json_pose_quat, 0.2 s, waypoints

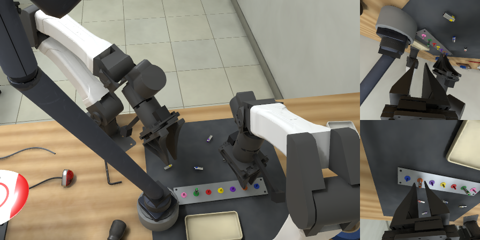R 205 -109 33, 2 9 -100, -98 19 0, 23. L 79 45 105, -2 -83 -56, 100 3 -9, 23. Camera -226 -295 780, 46 46 -76, 73 -69 2
{"right": {"position": [0.205, -0.109, 0.033], "rotation": [0.038, -0.635, 0.771, 0.028], "gripper": 0.023}, "left": {"position": [0.079, 0.045, 0.105], "rotation": [0.310, 0.599, 0.649, -0.353], "gripper": 0.023}}

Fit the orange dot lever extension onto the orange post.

{"right": {"position": [0.204, -0.110, 0.051], "rotation": [0.033, -0.635, 0.771, 0.027], "gripper": 0.025}, "left": {"position": [0.079, 0.045, 0.106]}}
